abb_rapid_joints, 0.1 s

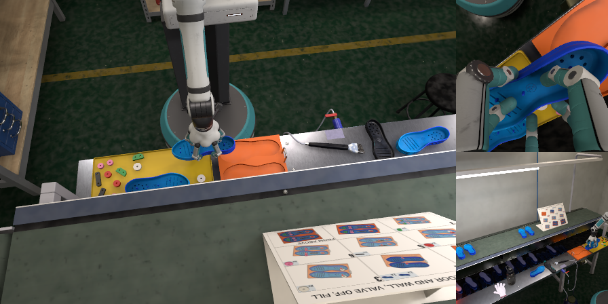R joints 3 43 109 -1 28 -1, 555 -27 95, 0 -1 -100, 100 -1 0, 66, tips 0 -43 147, 31 -10 145, 22 30 146, -25 34 146, -29 -9 144. Torso joints 764. Base. Camera 1037 -17 1035, -43 6 -90, 15 99 0
MoveAbsJ [2.9,42.5,109.2,-1.0,28.2,-1.5], vmax, fine, tool0;
g_MoveTo 65.5;
Set_thumb [0.0,-42.6,146.6];
Set_index [30.5,-10.4,144.9];
Set_middle [21.5,30.3,146.2];
Set_ring [-25.2,34.3,146.2];
Set_little [-29.5,-9.4,144.1];
Set_torso [763.7];
Set_base [0.0,0.0,0.0];

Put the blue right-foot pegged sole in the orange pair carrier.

MoveAbsJ [-2.9,42.5,109.1,-0.5,28.3,3.8], vmax, fine, tool0;
g_MoveTo 50.9;
Set_thumb [0.0,-35.6,145.0];
Set_index [29.4,-10.0,144.7];
Set_middle [20.1,25.2,144.9];
Set_ring [-22.7,30.0,144.9];
Set_little [-29.1,-9.2,144.0];
Set_base [0.0,-0.1,0.0];
